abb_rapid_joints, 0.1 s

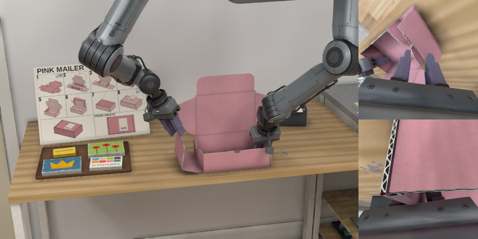R joints -21 -3 -27 70 31 -18 4, 290 -118 765, 56 -10 -82, 5 99 -10, 28. L joints -11 37 -24 96 -54 -29 35, 276 193 872, 5 -44 -90, 75 61 -25, 30. Torso joints 661. Base. Camera -1366 534 1585, 91 -19 -37, -22 -98 -2
T_ROB_R: MoveAbsJ [-21.1,-3.1,-27.3,70.1,31.2,-17.6,3.6], vmax, fine, tool0;
T_ROB_R: g_MoveTo 27.5;
T_ROB_L: MoveAbsJ [-10.8,36.9,-24.2,95.5,-53.9,-28.9,35.0], vmax, fine, tool0;
T_ROB_L: g_MoveTo 30.4;
Set_torso [660.7];
Set_base [0.0,0.0,0.0];

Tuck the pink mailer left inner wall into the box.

T_ROB_R: MoveAbsJ [-20.2,-3.6,-27.4,66.9,31.5,-13.8,4.8], vmax, fine, tool0;
T_ROB_L: MoveAbsJ [-13.8,36.9,-20.2,92.9,-51.6,-22.2,36.9], vmax, fine, tool0;
